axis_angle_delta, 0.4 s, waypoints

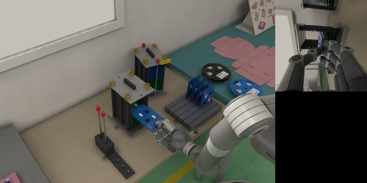R 502 307 896, 99 0 -10, -10 -2 -99, 0, tips 0 -11 175, 30 8 177, 0 8 178, -30 7 178. Base. Camera -54 920 1826, 57 -49 -66, -64 -77 1

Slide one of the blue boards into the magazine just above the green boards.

position: 6.0 -0.1 0.0; thumb: 0.0 2.0 -1.0; index: 0.0 -1.0 -0.5; middle: 0.0 -1.2 -0.5; ring: 0.0 -1.0 -0.4
base: 0.0 0.0 0.0
